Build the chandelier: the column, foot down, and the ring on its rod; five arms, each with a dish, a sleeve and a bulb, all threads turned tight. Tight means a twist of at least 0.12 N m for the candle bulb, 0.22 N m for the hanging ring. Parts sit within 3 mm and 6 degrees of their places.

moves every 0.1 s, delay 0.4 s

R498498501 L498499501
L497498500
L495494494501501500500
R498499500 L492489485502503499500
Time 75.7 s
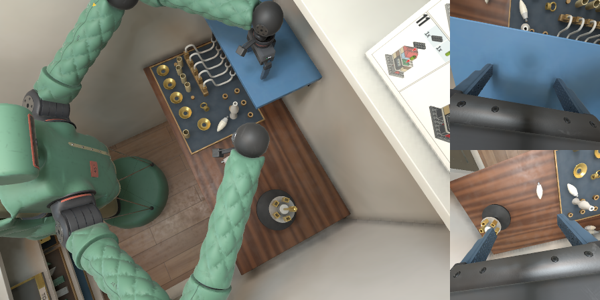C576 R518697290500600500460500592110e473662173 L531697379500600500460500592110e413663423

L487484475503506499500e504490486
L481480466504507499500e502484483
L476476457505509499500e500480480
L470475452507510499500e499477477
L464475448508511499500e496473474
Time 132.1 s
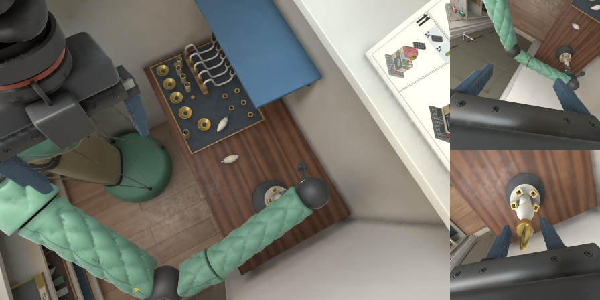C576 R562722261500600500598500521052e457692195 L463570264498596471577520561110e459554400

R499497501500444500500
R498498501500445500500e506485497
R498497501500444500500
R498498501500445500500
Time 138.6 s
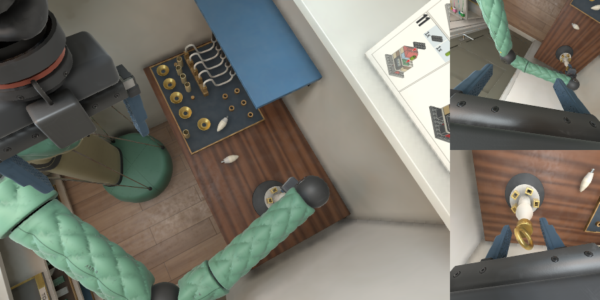C576 R562722261500600500410500544052e459676187 L463570264498596471577520561110e458554400

R498498501500486500500e505496504
R499498501500495499500
R499497501
R499497501500502500500
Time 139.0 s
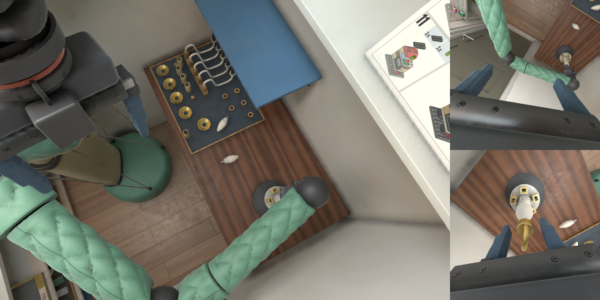C576 R562722261500600500401500487052e460674186 L462570264498596471577520561110e458554400

R499497501500518500500
R499497501500540500500
R499497501500550500500
R498497501500554500500
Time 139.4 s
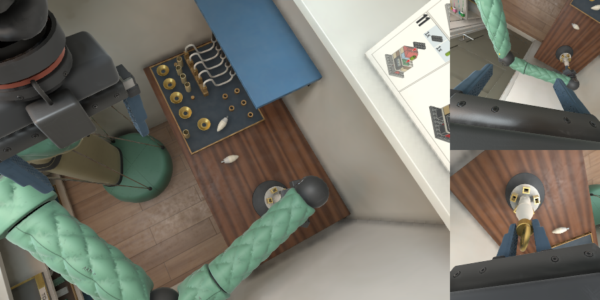C576 R562722261500600500402500479027e460672186 L462570264498596471577520561110e458554400

R498497501500553500500
R498497501500552500500e504510510
R498497501500554500500
R498497502500555500500
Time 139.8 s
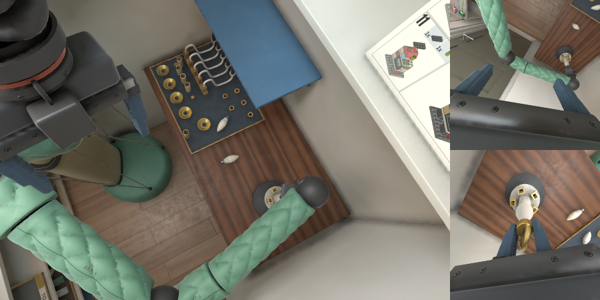C576 R563722261500600500412500548027e459676187 L463570264498596471577520561110e458554400

R498497502500555500500
R497497502500555500500e503512511
R497497502500556500500
R497497502500556500500
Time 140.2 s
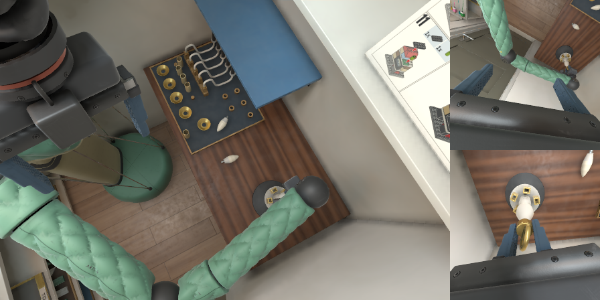C576 R563722261500600500465500594027e459681189 L463570264498596471577520561110e458554400

R497497502500556500500e503514513
R498497503500555500500
R498497503500548500500
R498497503500533500500
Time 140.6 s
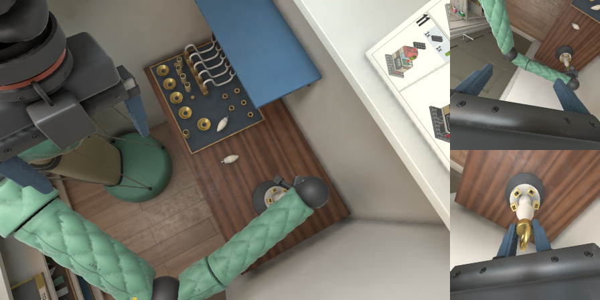C576 R563722261500600500557500582027e458686191 L463570264498596471577520561110e458554400

R498497503500519500525
hold
hold
R498498502500500500500
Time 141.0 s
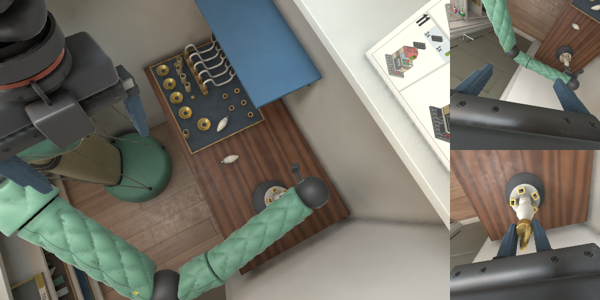C576 R562722261500600500596500527027e457692194 L462570264498596471577520561110e458554400

R499499501
hold
hold
hold
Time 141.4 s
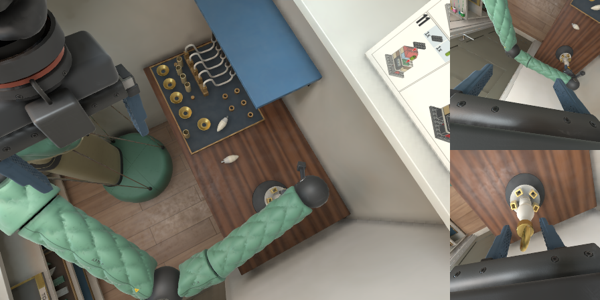C576 R562722262500600500598500521052e457692195 L462570264498596471577520561110e458554400

hold
hold
R498497501500476500500e505491500
R498498501500452500500
